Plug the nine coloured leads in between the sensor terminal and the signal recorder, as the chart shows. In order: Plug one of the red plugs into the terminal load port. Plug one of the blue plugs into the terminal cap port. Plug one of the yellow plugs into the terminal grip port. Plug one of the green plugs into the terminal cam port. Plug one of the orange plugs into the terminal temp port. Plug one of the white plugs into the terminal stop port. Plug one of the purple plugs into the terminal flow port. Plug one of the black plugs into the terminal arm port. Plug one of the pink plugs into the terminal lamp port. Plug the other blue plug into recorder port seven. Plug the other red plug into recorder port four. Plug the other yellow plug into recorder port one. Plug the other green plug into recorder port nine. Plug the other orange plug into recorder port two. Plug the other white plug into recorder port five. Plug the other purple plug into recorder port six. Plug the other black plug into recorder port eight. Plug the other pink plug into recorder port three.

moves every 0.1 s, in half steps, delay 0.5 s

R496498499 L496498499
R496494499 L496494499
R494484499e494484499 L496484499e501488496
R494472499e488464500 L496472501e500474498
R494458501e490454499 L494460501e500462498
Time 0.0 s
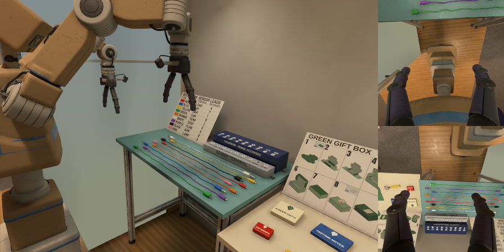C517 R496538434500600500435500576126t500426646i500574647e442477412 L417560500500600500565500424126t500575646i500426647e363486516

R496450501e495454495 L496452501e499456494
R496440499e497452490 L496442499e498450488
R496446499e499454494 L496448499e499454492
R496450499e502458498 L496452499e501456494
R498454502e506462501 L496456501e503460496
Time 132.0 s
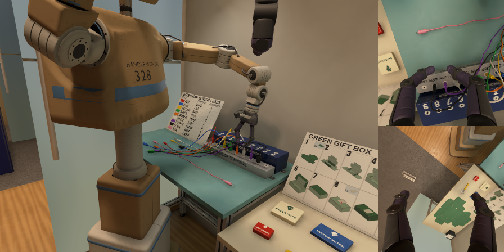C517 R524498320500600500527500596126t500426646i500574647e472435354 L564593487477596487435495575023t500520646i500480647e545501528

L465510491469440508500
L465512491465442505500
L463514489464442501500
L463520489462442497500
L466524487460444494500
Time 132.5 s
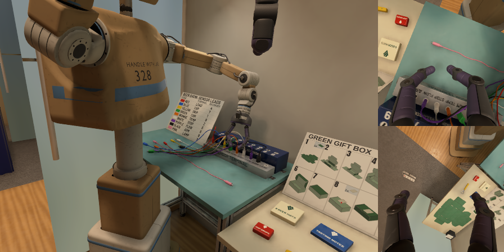C517 R524498320500600500527500596126t500426646i500574647e472435354 L556596483482587454405496530023t500520646i500480647e535511548

L466530487459444490500
L465536489458444484500
L467542491459446478500e443582488
L467550491461448476500
L467556491467456475500
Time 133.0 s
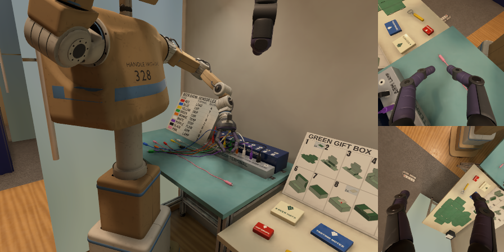C517 R524498320500600500527500596126t500426646i500574647e472435354 L549600480510570429401497484023t500520646i500480647e514518567

L467554489477466478500
L469548488488480486500
L477538491497492493500
L487524494
hold
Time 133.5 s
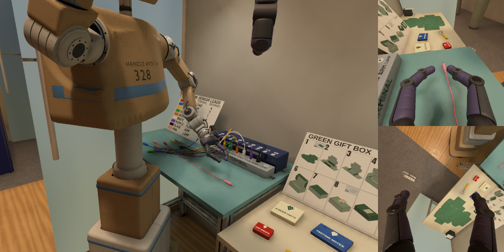C517 R524498320500600500527500596126t500426646i500574647e472435354 L543612477553538424418498443023t500520646i500480647e498540562

hold
hold
L506502489
L516506476
L523510467500500498500
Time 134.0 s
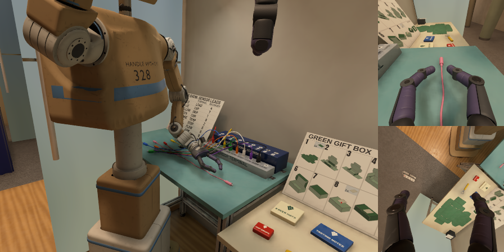C517 R524498320500600500527500596126t500426646i500574647e472435354 L538620475561530427424500435023t500520646i500480647e490551554

L526514461
L527518464
L525520469500498500500
L515520478
L506522489
L503516496500500500500
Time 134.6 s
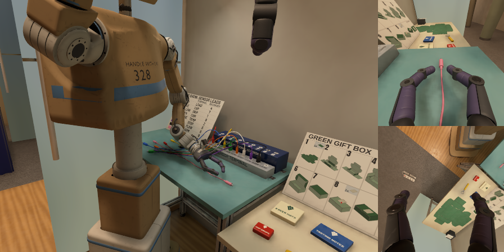C517 R524498320500600500527500596126t500426646i500574647e472435354 L542622470562530427424500436023t500520646i500480647e492555548

L500510498
hold
hold
Lt500501500
hold
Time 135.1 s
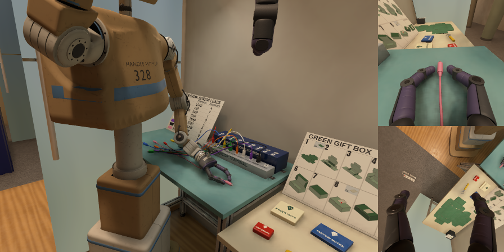C517 R524498320500600500527500596126t500426646i500574647e472435354 L547628464562529427424500435023t500520646i500480647e492559540

Lt500495500i500505500
L498506502t500496500
L498508502t500495500i500506500
Lt500494500i500506500
Li500506500
Lt500494499i500507499
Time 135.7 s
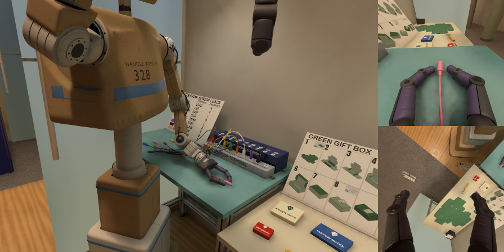C517 R524498320500600500527500596126t500426646i500574647e472435354 L548628463562528427424500435021t500519646i500482647e492560539

L499506504t500493499i500508499
L499492504t500493499i500507499e511492508
L500474502502500500500t500495498i500506498e517484523
L502450500500504500500t500489494i500517491e525472540
L505438505502512500500t500486493i500523488
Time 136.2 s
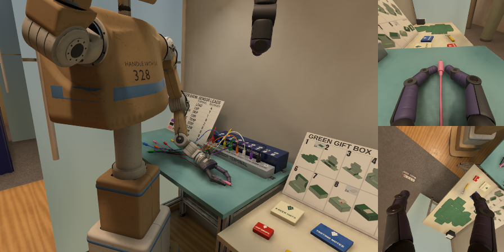C517 R524498320500600500527500596126t500426646i500574647e472435354 L547628463562528427424500435013t500516647i500486648e492560539

L513438508508532503500t500484492i500524487
L523442511513550508500t500482492i500526486
L526448514519560509500t500481490i500528484
L528450516521564509500
L528452514523564507500
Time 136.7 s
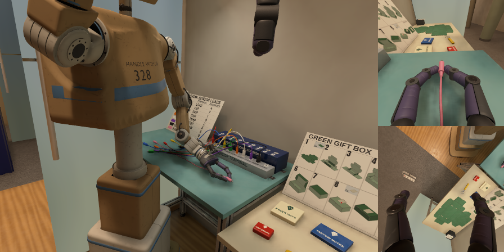C517 R524498320500600500527500596126t500426646i500574647e472435354 L548620463559530425422500438007t500513646i500489647e497554547

L530454514526564504500t500481491
L528458514528562502500e587426454
L529456510531562498500
L531456509533562495500
L529458508533560493500
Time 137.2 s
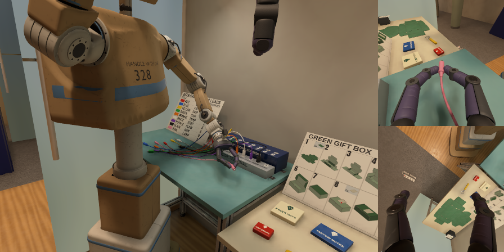C517 R524498320500600500527500596126t500426646i500574647e472435354 L555607466510548413401501489006t500512646i500489647e518532556

L531458509534558487500
L531460509535556483500
L533462511533556479500
L534466513532554474500
L536470513531554468500e512456401
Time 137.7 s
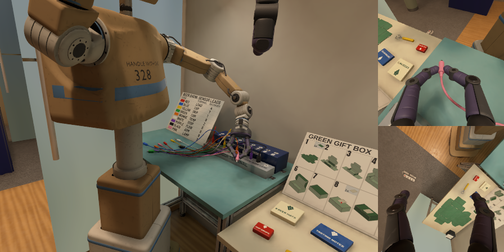C517 R524498320500600500527500596126t500426646i500574647e472435355 L561598470472568432408501538006t500512646i500490647e538513540

L538474514529552464500e506468418
L536480515526550461500e504476446
L538484520524548459500e500482472
L539488522521546454500
L543492524517544452500e499482518
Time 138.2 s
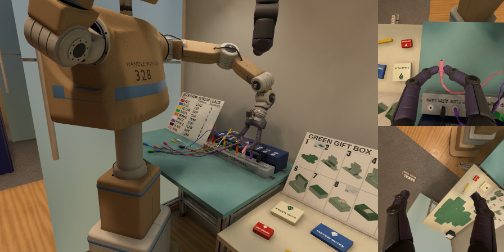C517 R524498320500600500527500596126t500426646i500574647e472434355 L570591474465589471437501578006t500512646i500490647e547497515

L549498527514542447500e499490536
L550510529509536449500
L553534528504528460500e499534534
L549560525500518472500e499566522
L534572519e498570502
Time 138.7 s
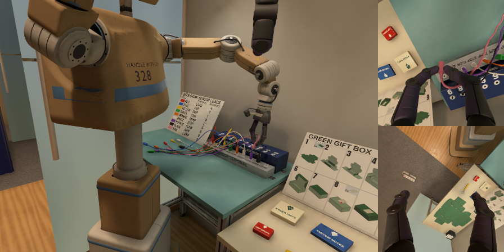C517 R524498320500600500527500596126t500426646i500574647e472435355 L583588480498600499477501597006t500512646i500490647e547491513

L516568512
L503550505500500498500
L498532502
L496514501t500483492i500525487
L496504501t500489495i500517492
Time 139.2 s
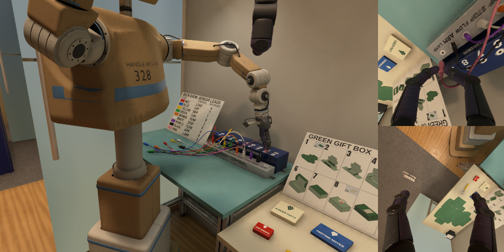C517 R524498320500600500527500596126t500426646i500574647e472435354 L597601487527596500499500600006t500512646i500490647e546500520

Lt500491497i500514494
hold
Li500514494
hold
L496498501500500498500t500488495i500516492
